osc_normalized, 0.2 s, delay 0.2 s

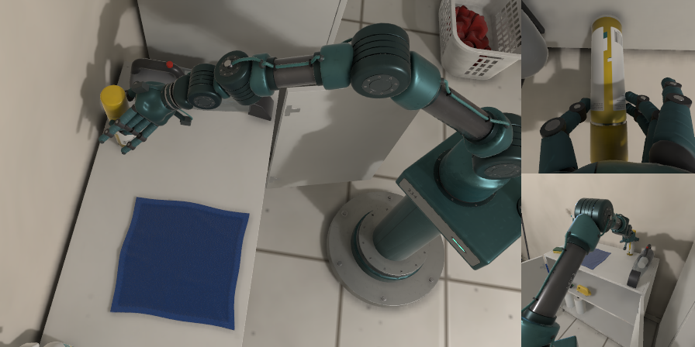R 692 -594 966, 62 -53 -58, 65 76 0, 50, tips 0 -35 144, 35 84 143, 12 33 146, -12 33 146, -35 88 141. Camera 856 37 2024, -29 -27 -92, -80 60 7

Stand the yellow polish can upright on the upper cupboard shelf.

[-0.141, 0.234, 0.055, 0.001, 0.010, -0.053, 0.44, 0.000, 0.000, 0.000, 0.000, -0.022, 0.011, 0.000, 0.000, 0.000, 0.000, 0.000, 0.000, 0.000, 0.000, 0.000]
